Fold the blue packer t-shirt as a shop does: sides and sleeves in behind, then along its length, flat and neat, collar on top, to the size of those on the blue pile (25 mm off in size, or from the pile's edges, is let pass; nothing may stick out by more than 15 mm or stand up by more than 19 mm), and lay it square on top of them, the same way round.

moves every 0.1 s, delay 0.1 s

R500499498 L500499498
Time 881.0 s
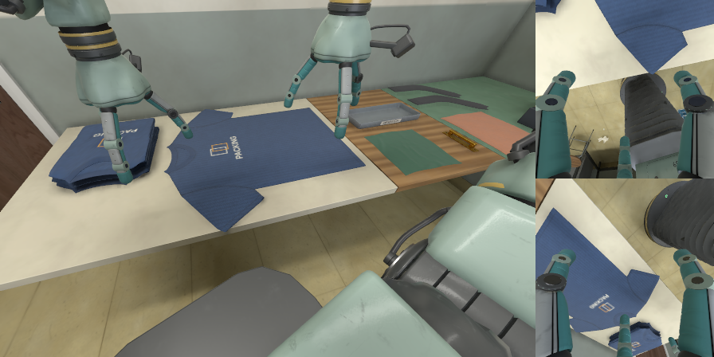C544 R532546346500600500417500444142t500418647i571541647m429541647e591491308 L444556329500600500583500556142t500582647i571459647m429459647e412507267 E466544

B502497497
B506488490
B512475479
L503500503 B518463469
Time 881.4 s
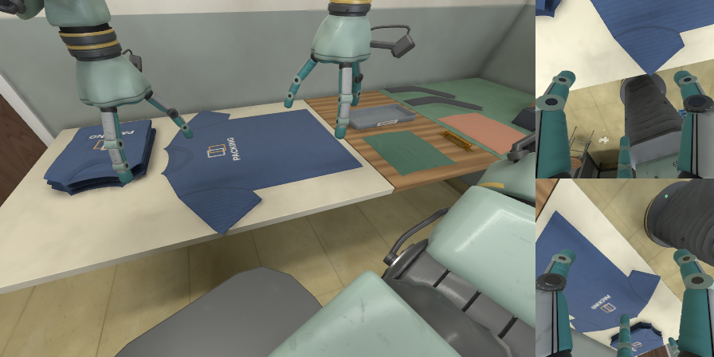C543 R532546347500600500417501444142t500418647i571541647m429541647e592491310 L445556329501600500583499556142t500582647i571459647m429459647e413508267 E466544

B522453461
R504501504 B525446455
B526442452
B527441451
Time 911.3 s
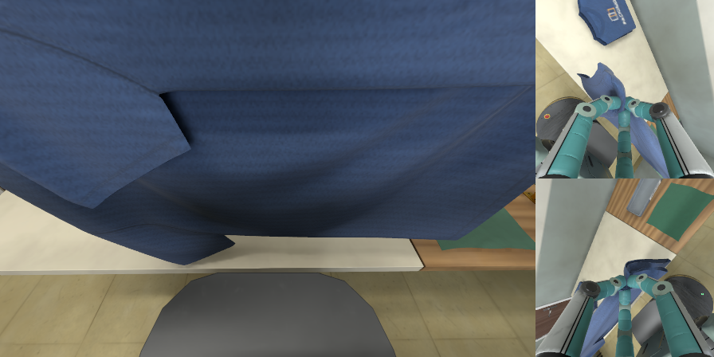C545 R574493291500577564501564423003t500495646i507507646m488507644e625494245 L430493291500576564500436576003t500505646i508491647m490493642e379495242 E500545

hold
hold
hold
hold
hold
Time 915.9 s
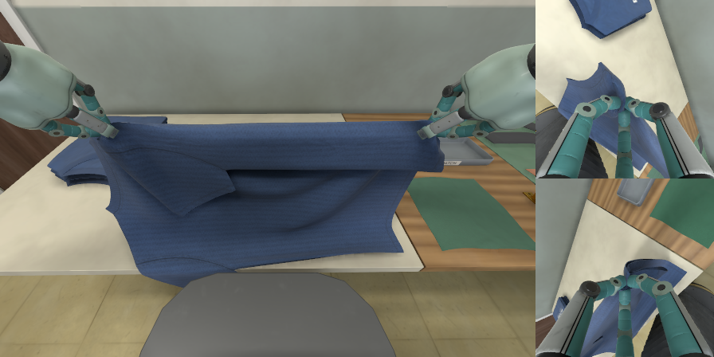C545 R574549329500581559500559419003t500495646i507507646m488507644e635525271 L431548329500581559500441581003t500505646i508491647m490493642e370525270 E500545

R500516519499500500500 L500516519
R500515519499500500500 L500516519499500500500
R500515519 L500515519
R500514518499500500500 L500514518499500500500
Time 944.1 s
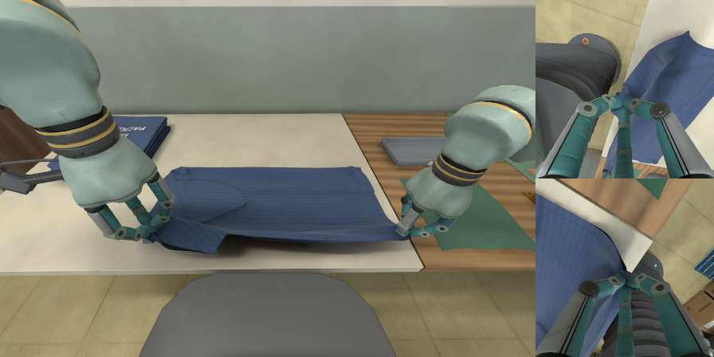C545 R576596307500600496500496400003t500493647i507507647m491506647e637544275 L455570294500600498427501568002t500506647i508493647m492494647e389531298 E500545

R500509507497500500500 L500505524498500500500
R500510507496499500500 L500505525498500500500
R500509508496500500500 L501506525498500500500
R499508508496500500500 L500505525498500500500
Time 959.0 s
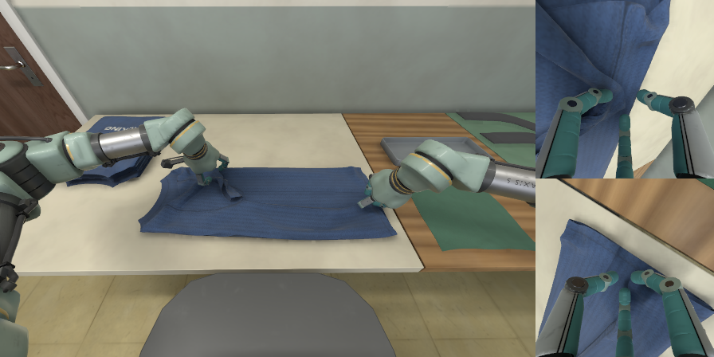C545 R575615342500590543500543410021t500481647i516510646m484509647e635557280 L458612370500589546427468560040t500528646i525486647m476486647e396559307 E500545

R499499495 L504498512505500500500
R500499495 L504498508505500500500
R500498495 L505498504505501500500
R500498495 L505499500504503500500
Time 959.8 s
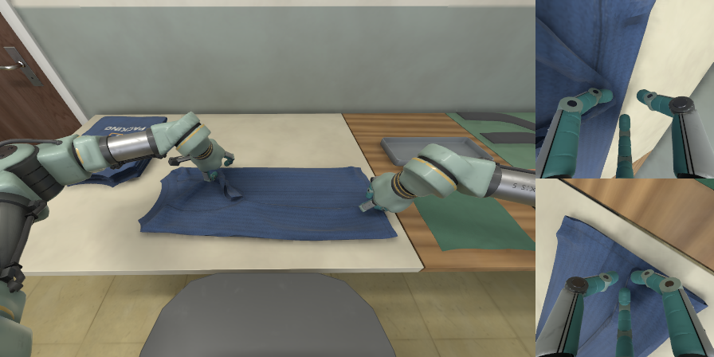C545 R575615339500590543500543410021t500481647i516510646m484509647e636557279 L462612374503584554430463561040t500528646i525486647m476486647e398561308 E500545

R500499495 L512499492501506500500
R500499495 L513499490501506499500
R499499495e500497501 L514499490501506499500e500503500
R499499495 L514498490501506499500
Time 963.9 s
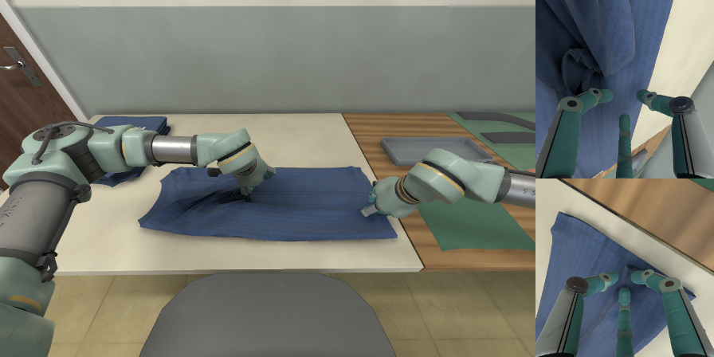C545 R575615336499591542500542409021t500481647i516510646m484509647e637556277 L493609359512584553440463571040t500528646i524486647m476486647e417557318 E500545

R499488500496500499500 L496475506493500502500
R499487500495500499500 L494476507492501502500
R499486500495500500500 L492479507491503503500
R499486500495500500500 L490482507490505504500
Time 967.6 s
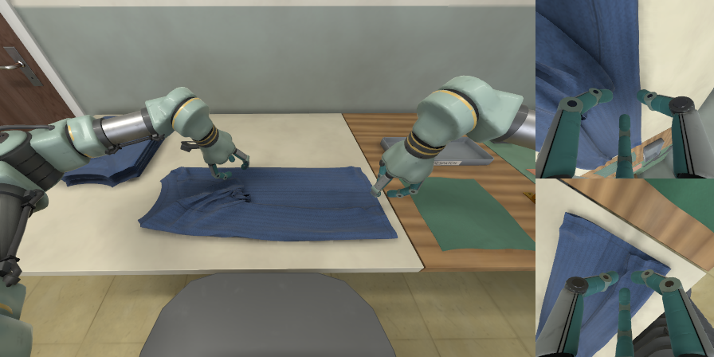C545 R575597336500598518500518402021t500481647i516510646m484509647e632544284 L477606364529589535463477590040t500528646i524486647m476486647e399559309 E500545

L499518498
L499515499501500500500
L498508500
L496503501
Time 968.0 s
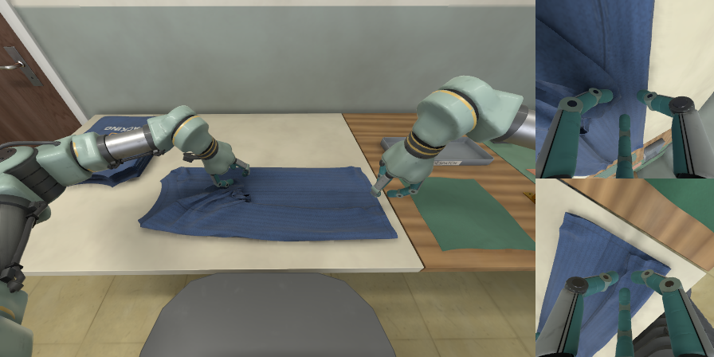C545 R575597336500598518500518402021t500481647i516510646m484509647e632544284 L477612364530588536462476590040t500528646i524486647m476486647e398562308 E500545

L493499502
L490498503
L489499504
L488499505
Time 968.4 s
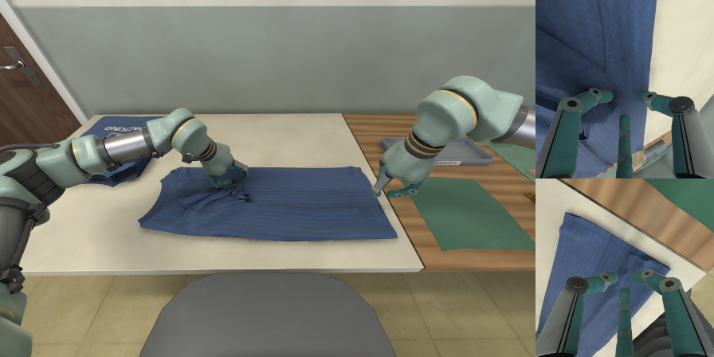C545 R575597336500598518500518402021t500481647i516510646m484509647e632544284 L475613365530588536462476589040t500528646i524486647m476486647e396563307 E500545

L488499504
L487499504
L487499503
L487499503
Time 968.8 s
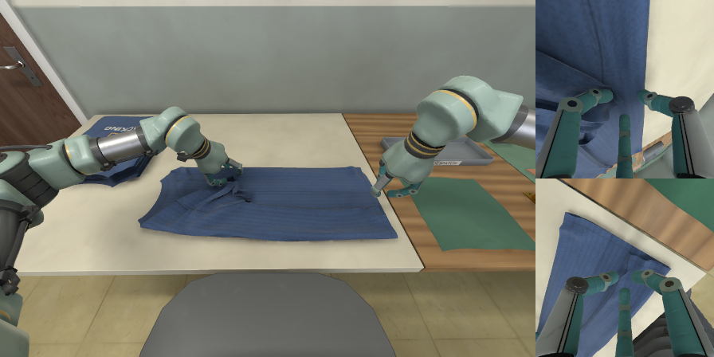C545 R575597336500598518500518402021t500481647i516510646m484509647e632544284 L471613367530588536462476589040t500528646i524486647m476486647e395563306 E500545

L487498502
L487499502
L487499501
L487499501
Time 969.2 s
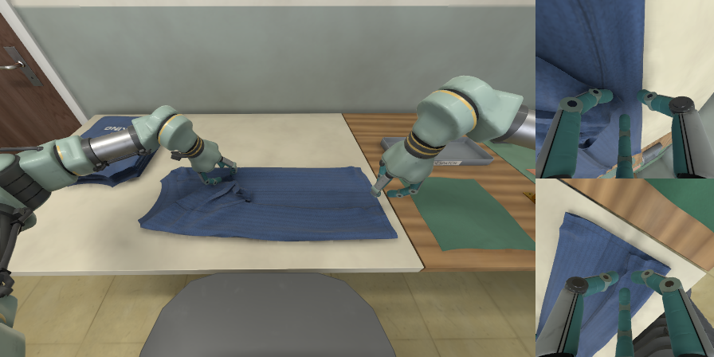C545 R575597336500598518500518402021t500481647i516510646m484509647e632544284 L466613368530588536462476589040t500528646i524486647m476486647e393563304 E500545

L487498500
L487499500
L488499500
L487499500
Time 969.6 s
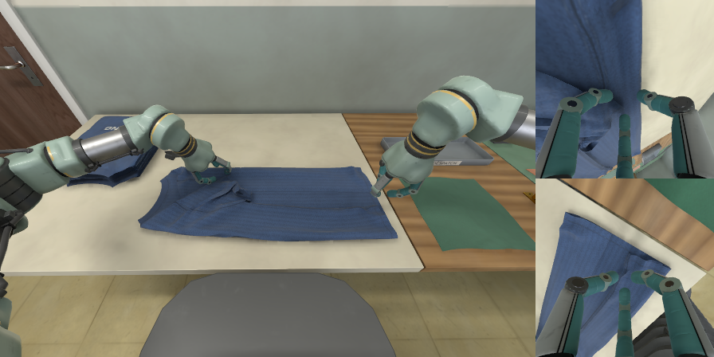C545 R575597336500598518500518402021t500481647i516510646m484509647e632544284 L462613369530588536462476589040t500528646i524486647m476486647e390563302 E500545

L487498500
L487499499
L488499499
L488499499
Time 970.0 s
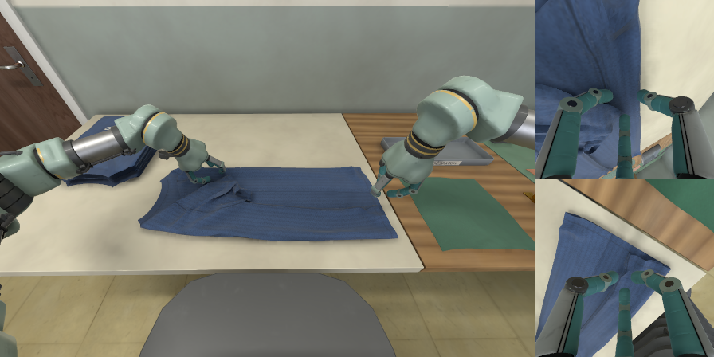C545 R575597336500598518500518402021t500481647i516510646m484509647e632544284 L458613369530588536462476589040t500528646i524486647m476486647e388563300 E500545

L490498500
L492498500
hold
L498499499
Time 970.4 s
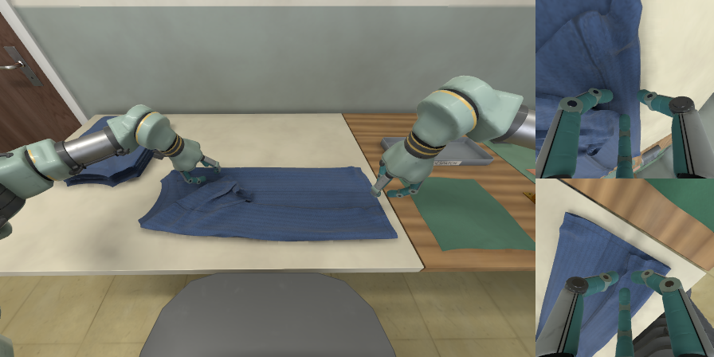C545 R575597336500598518500518402021t500481647i516510646m484509647e632544284 L454613369530588536462476589040t500528646i524486647m476486647e386563298 E500545

hold
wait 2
L500497499499500501500
L501496499498499502500
L502494499496499503500
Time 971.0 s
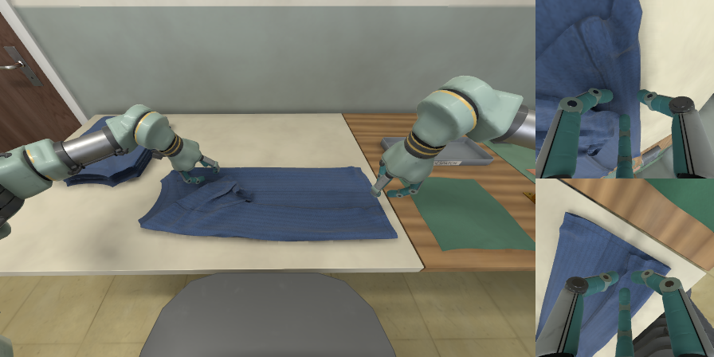C545 R575597336500598518500518402021t500481647i516510646m484509647e632544284 L453613369530589536462477590040t500528646i524486647m476486647e386563298 E500545

L504493498495499503500
L505492498494499504500
L506491497493499505500
L507491497492498506500
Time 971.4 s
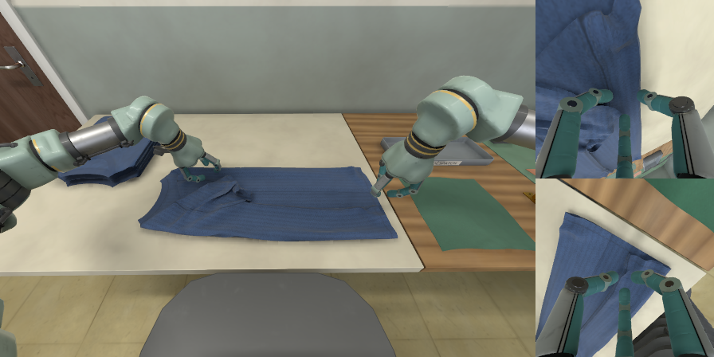C545 R575597336500598518500518402021t500481647i516510646m484509647e632544284 L455610369525592529462481591040t500528646i524486647m476486647e390558302 E500545

L508491497492498507500
L508493497491498507500
L508493496491498507500
L509495496491498507500
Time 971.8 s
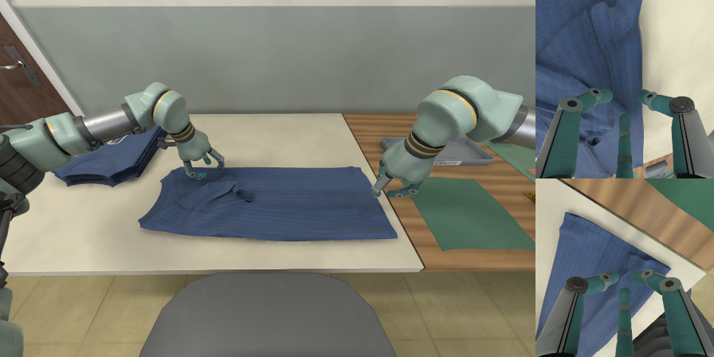C545 R575597336500598518500518402021t500481647i516510646m484509647e632544284 L457608368517596521461487591040t500528646i524486647m476486647e395554306 E500545

L510496496492498506500
L511498495493499506500
L512499493494499505500
L513500492495499505500
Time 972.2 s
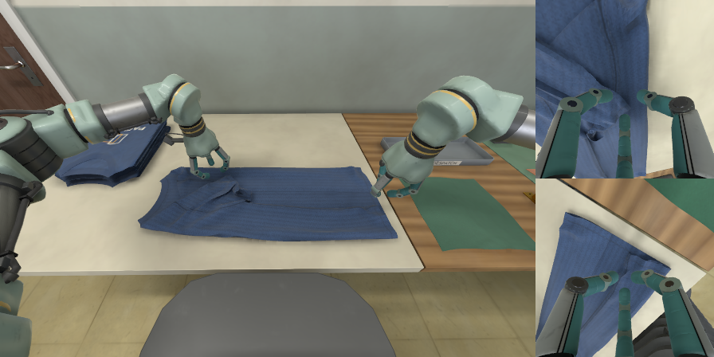C545 R575597336500598518500518402021t500481647i516510646m484509647e632544284 L460608366509599511460493591040t500528646i524486647m476486647e402550311 E500545

L515500492495498504500
L514501493495498504500
L513502493495499504500
L510503494495499504500
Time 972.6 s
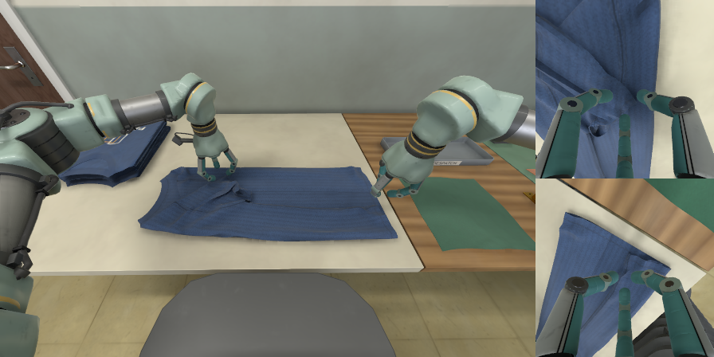C545 R575597336500598518500518402021t500481647i516510646m484509647e632544284 L466608364504600505458497591040t500528646i524486647m476486647e409548314 E500545

L507504495495499504500
L503507497
L501511498
L499514498
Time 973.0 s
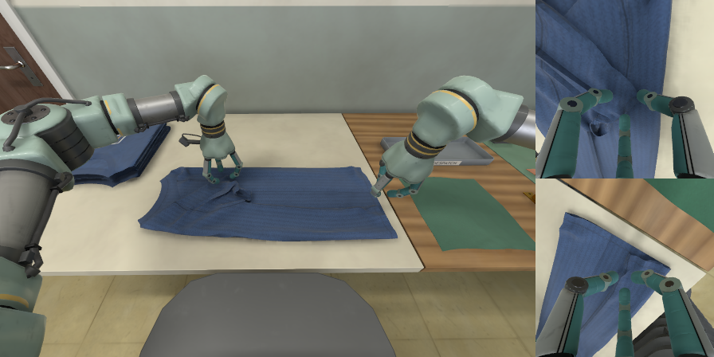C545 R575597336500598518500518402021t500481647i516510646m484509647e632544284 L468611362500600500458500591040t500528646i524486647m476486647e414548317 E500545

L499514498
L499511498
L499508499
L499505499
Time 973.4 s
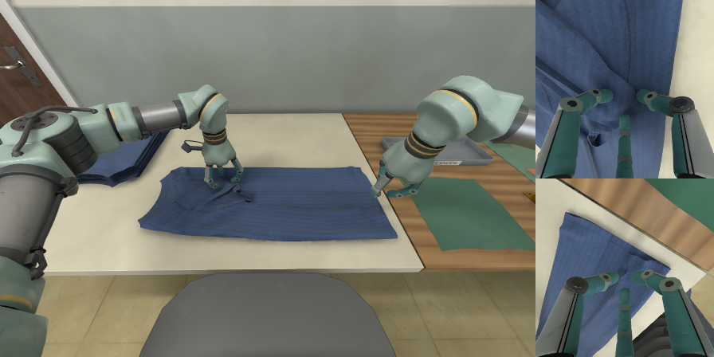C545 R575597336500598518500518402021t500481647i516510646m484509647e632544284 L468615362500600500458500591040t500528646i524486647m476486647e414551317 E500545

hold
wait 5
Lt500495500i496503500m504502500
hold
Li496503500m504502500
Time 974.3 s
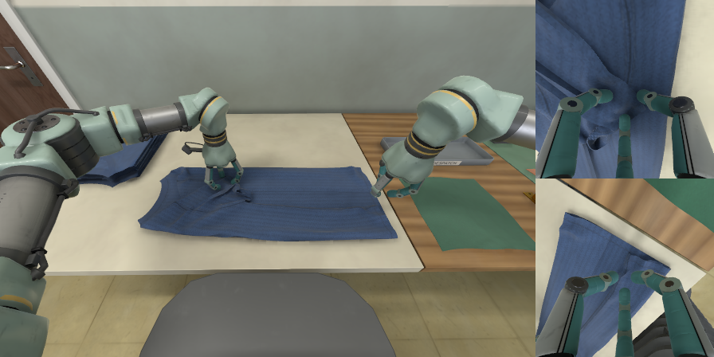C545 R575597336500598518500518402021t500481647i516510646m484509647e632544284 L468617362500600500458500591039t500528646i524486647m476486646e414552317 E500545

Lt500495500i495503500m504503500
Lt500495500i495502500m504503500
Li495502500m504503500
Lt500495500i495503500m505503500
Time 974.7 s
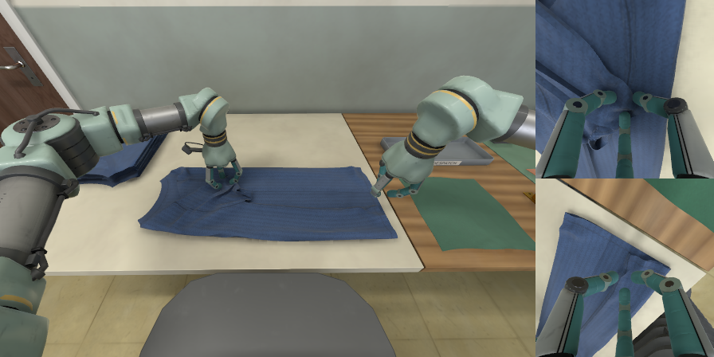C545 R575597336500598518500518402021t500481647i516510646m484509647e632544284 L468617362500600500458500591027t500521646i519489647m480489647e414552317 E500545

Lt500495500i495503500m505502500
Lt500495500i495503500m505503500
Lt500495500i494503499m505503499
Lt500495500i494503499m505503499
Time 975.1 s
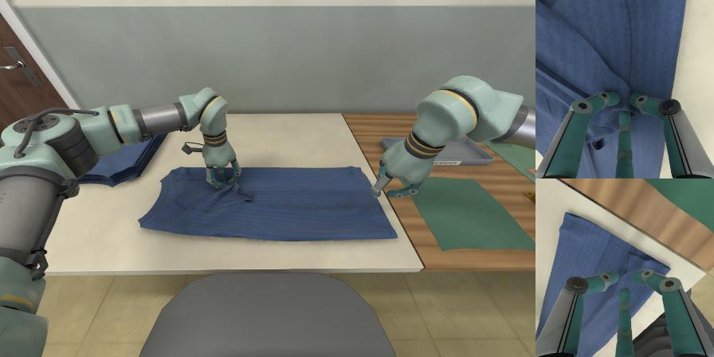C545 R575597336500598518500518402021t500481647i516510646m484509647e632544284 L468617362500600500458500591015t500515647i514492647m485492647e414552317 E500545

Lt500495500i494503499m505503500
Lt500495500i495503499
Lt500494500i494504499m505503500
Lt500494499i494504499m506503499
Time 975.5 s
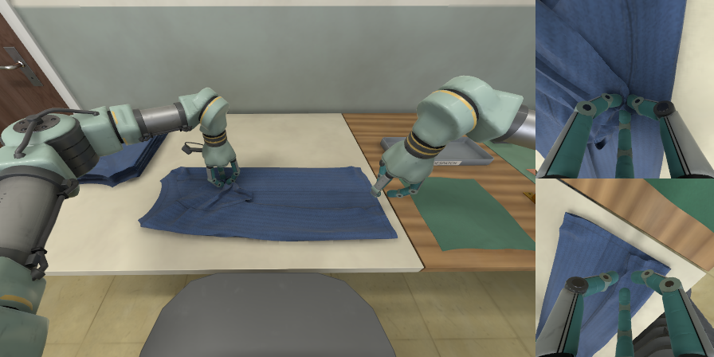C545 R575597336500598518500518402021t500481647i516510646m484509647e632544284 L468616362500600500458500591007t500510647i510494647m488494648e414552317 E500545

Lt500493499i494504499m507504499
Lt500493496i492505495m509505495
Lt500482490i479513486m521512486
Lt500473482i469519474m532518474
Lt500471481i466520471m534520471
hold
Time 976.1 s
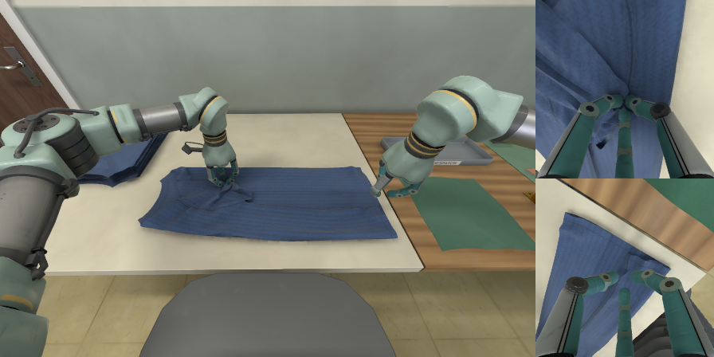C545 R575597336500598518500518402021t500481647i516510646m484509647e632544284 L468616362500600500458500591003t500507648i508494648m490494648e414552317 E500545

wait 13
L498497499
L498495498
L496492498
L496489497
L495487497
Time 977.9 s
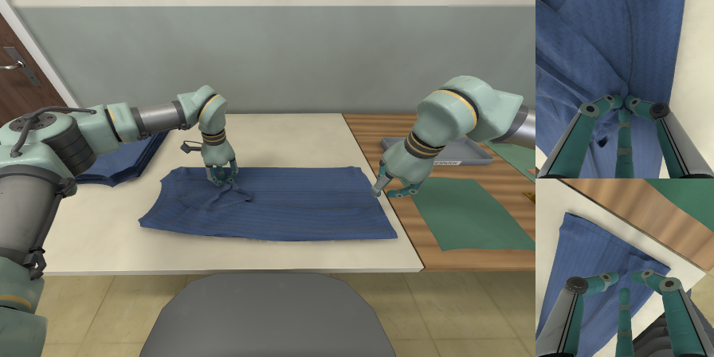C545 R575597336500598518500518402021t500481647i516510646m484509647e632544284 L467615362500600500458500591003t500507648i508494648m490494648e413550316 E500545

L496486497
L495486498
L495487498
L495487497
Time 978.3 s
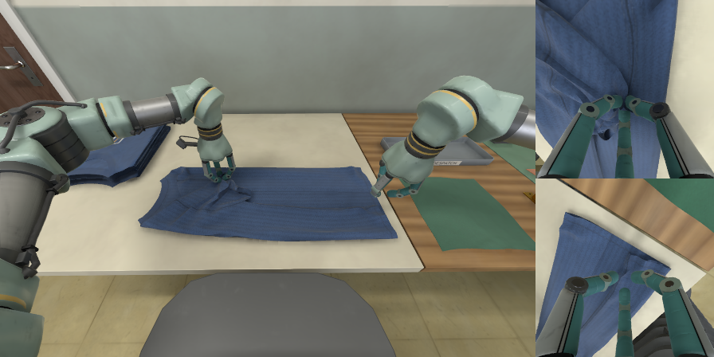C545 R575597336500598518500518402021t500481647i516510646m484509647e632544284 L466610361500600500458500591003t500507648i508494648m490494648e412548316 E500545

L495487497
L496489497
L497492498
L498495498
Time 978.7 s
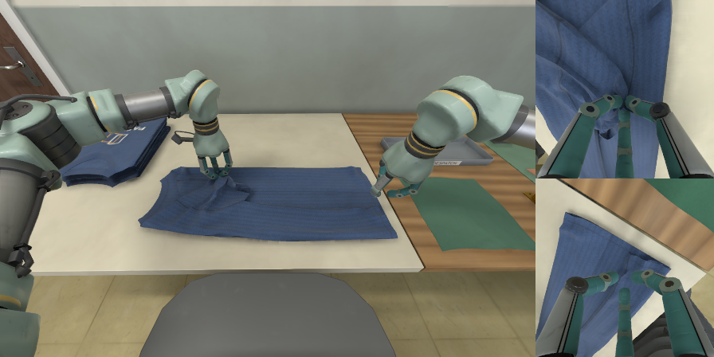C545 R575597336500598518500518402021t500481647i516510646m484509647e632544284 L464607361500600500458500591003t500507648i508494648m490494648e411546315 E500545

hold
L499498499
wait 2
L497499499500499500500
L493499499500498500500
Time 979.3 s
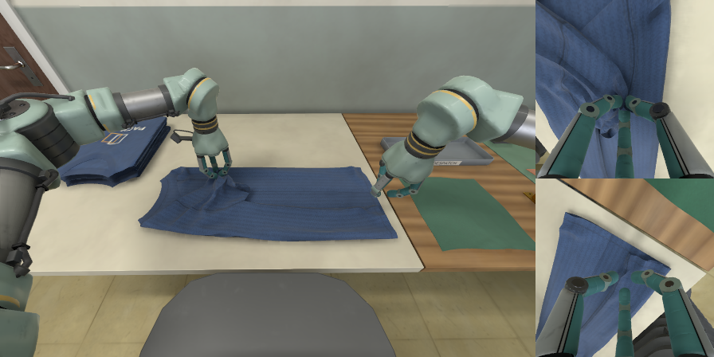C545 R575597336500598518500518402021t500481647i516510646m484509647e632544284 L464606360500600500458500591003t500507648i508494648m490494648e410545315 E500545

L488499499500496500500
L485499499500495500500
L483499499501494500500
L482500499501493500500
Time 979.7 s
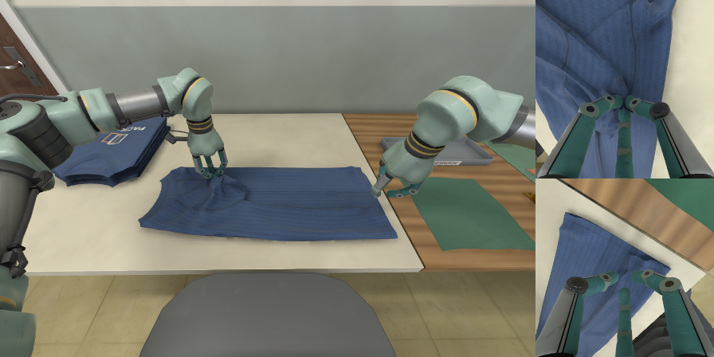C545 R575597336500598518500518402021t500481647i516510646m484509647e632544284 L459606361500600500452500588003t500507648i508494648m490494648e407545313 E500545

L483500499500492500500
L485501499500492500500
L487501499500492500500
L489501499500492500500
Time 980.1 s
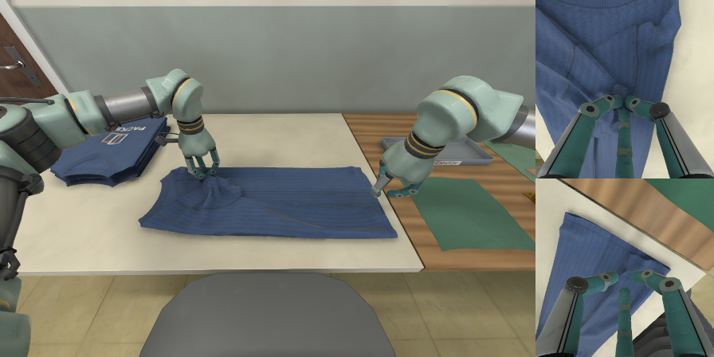C545 R575597336500598518500518402021t500481647i516510646m484509647e632544284 L455607361500600500445500584003t500507648i508494648m490494648e404546312 E500545

L490501499500492500500
L493502499500492500500
L495503499500492500500
L497503499500493500500
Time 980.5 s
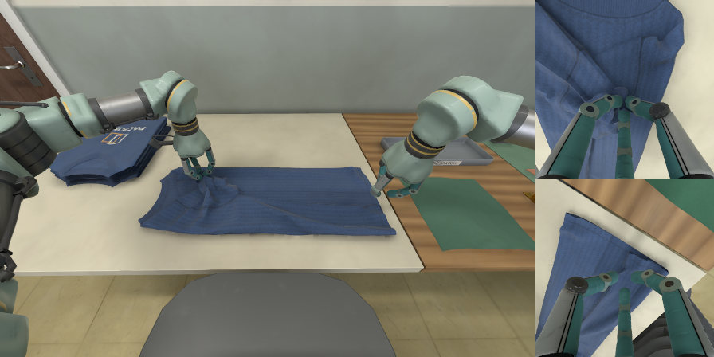C545 R575597336500598518500518402021t500481647i516510646m484509647e632544284 L452608361500600500437500578003t500507648i508494648m491494648e402547311 E500545

L499506499500495500500
L501509498
L503513498
L504514498
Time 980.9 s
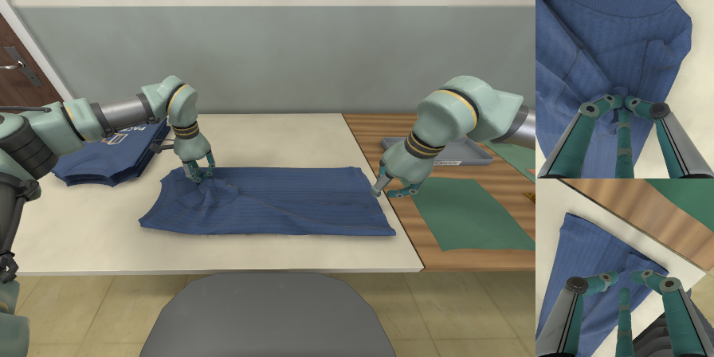C545 R575597336500598518500518402021t500481647i516510646m484509647e632544284 L452610360500600500433500574003t500507648i508494648m491494648e402548311 E500545

L504513498
L503509498
L502505498
hold
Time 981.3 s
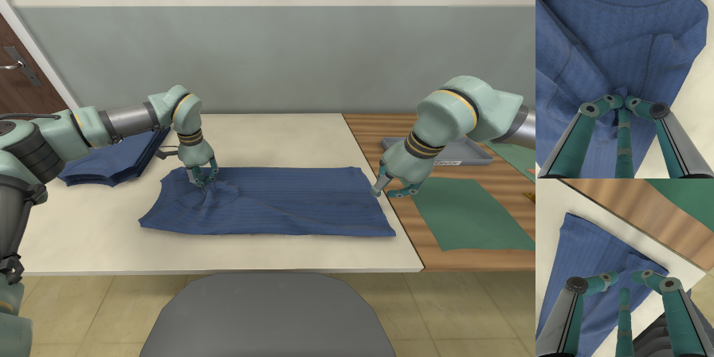C545 R575597336500598518500518402021t500481647i516510646m484509647e632544284 L453615360500600500433500574003t500507648i508494648m491494648e403551311 E500545

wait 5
L500500499
hold
hold
R497499499t500492500i507504500m492505500 L500499499t500476484i471518475m530518475
R494499499499500500500t500491500i508504500 Lt500493492i487508488m514509488
R491499500i507504500 L501499499t500513498i508496497m493497497
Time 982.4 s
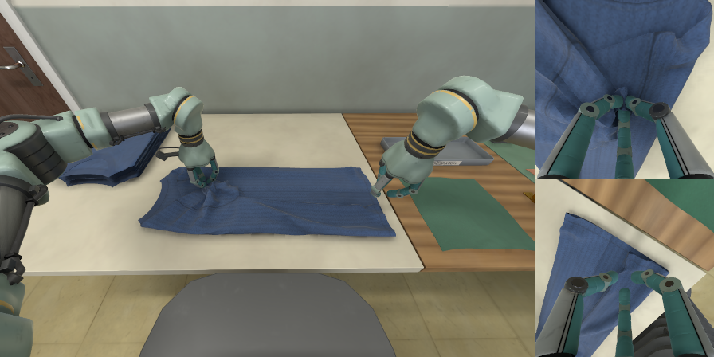C545 R575597336500598518500518402024t500479647i517510646m483510647e632544284 L453615360500600500433500574003t500507648i508494648m491494648e403552311 E500545

R489498500 L501500500t500518499i516491499m485492499
R487498500499500500500 Lt500521501i519489501m483489501
R484498499 Lt500513501m487492501
R481499499498500500500 L500499499t500504500i510495501m495497500
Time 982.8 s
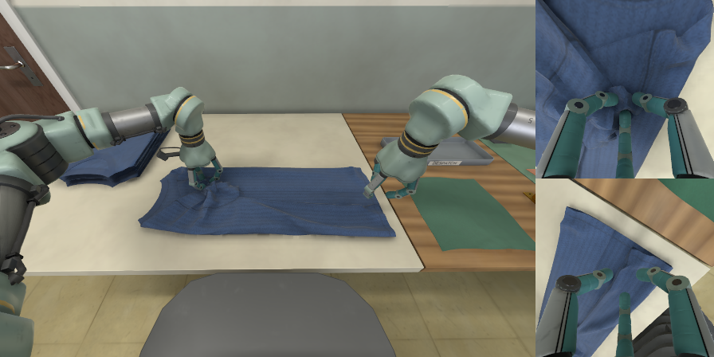C545 R572597336500599517500517401039t500472647i524514646m476514647e630544287 L454616360500600500433500574030t500524646i519489645m480489646e403552311 E500545

R479499499 Li506497501m500499500
R477499500498500500500 Lm501500501
R475498500498500500500 L500500499i502499501
R473498500498500500500 L501500499i500500501
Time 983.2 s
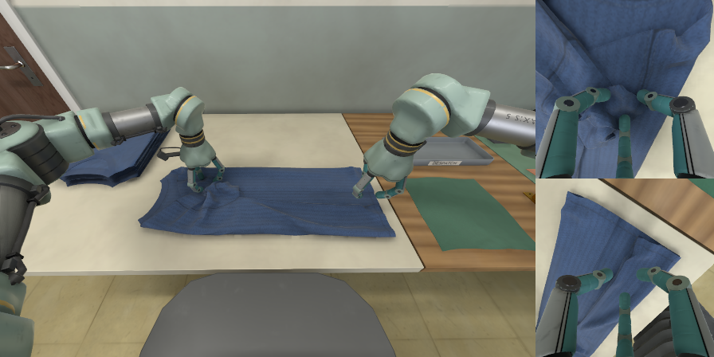C545 R565597336500599514500514401039t500472647i524514646m476514647e625543292 L454616360500600500433500574043t500528646i528484646m475485646e403552312 E500545

R472499499498500500500
R472499499498500500500 Li499500500m502502499
R472499499498500500500 L500499499t500495499i492504498m508505497
R472499500498500500500 L500496499t500490497i487507495m513508494
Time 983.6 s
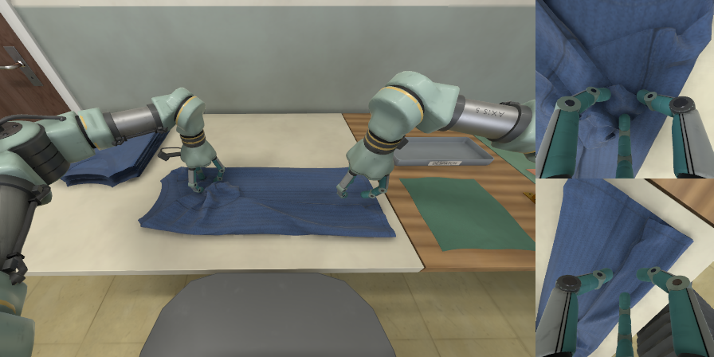C545 R555597336500599512500512401040t500472647i524514646m476514647e618543299 L454616360500600500433500574042t500528646i528485647m476486647e404552312 E500545

R472499500498500500500 L500492499t500490497i487507495m513507495
R472499500498500500500 L500486499t500494499i493504498m507504498
R473499499498500500500 L499481499t500499501i499500501m501500502
R473499499498500500500 L499478498t500501501i502498502m497498502
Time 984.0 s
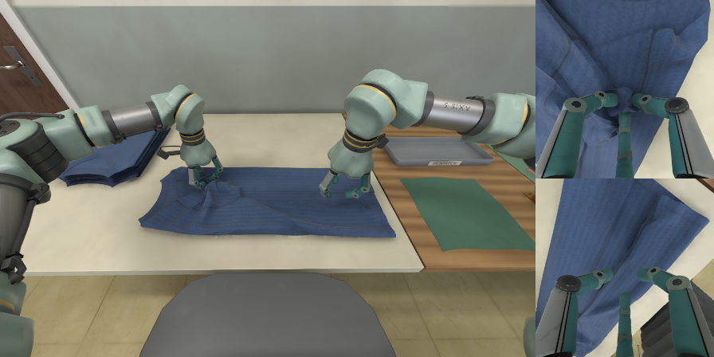C545 R544597336501600509500509400040t500472647i524514646m476514647e608542307 L454613360500600500433500574016t500518644i515491643m489494642e404550311 E500545

R473498499498500500500 L498478497t500502501i502498502m497498502
R472498499498500500500 L497484495500503500500t500501501i502499502m498499502
R472499499498500500500 L496491494500506500500t500509502i507496502m489494503
R472500499498500500500 L494496491500510500500
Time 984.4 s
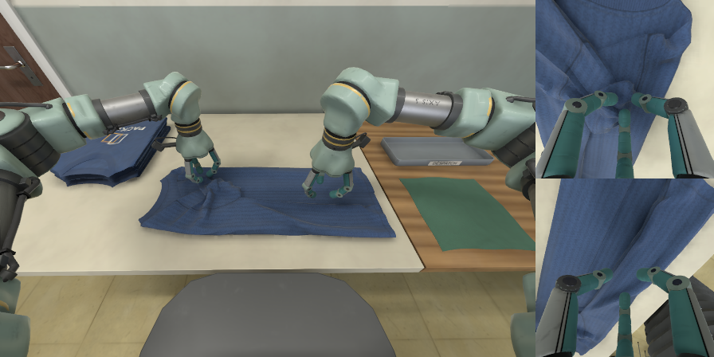C545 R534597336501600506500506400040t500472647i524514646m476514647e600542312 L453607360500600500434500575022t500520645i518489645m485491645e402546310 E500545

R471500499 L493498488500511500500
R469500499499500500500 L491499484500512500500
R468501499499500501500 L490499482500512500500
R467503499498500501500 L489499480500512500500
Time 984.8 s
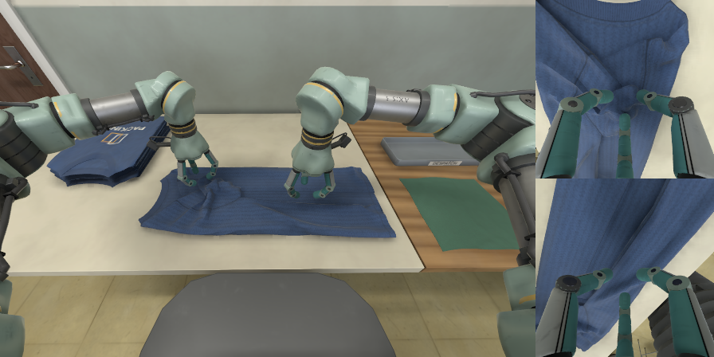C545 R525597336501600504500504400040t500472647i524514646m476514647e592542316 L451607356500600500444500583039t500528647i524486646m476486647e399546308 E500545

R467504499 L488499480500512500500
R467505498499500500500 L488499479500512500500
R469505498 L488499478500512500500
R471506498499500500500 L489499478500512499500
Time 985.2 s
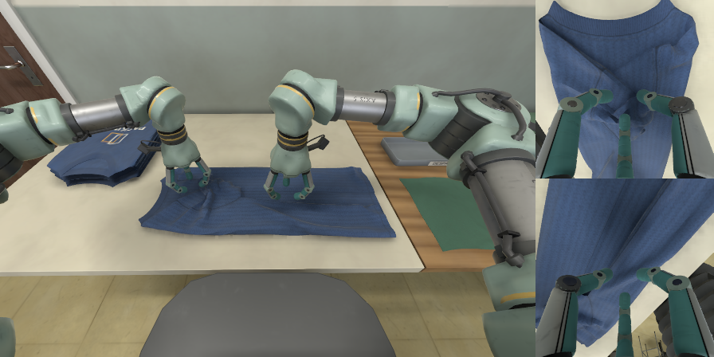C545 R513599336500600502500502400040t500472647i524514646m476514647e582543320 L447607349500600500456500590040t500528647i524486646m476486647e393545304 E500545

R473506499 L489499479500511500500
R476508499499500500500 L490500481500511500500
R479509499499500500500 L492500483500512500500
R484510499 L494500486500512500500
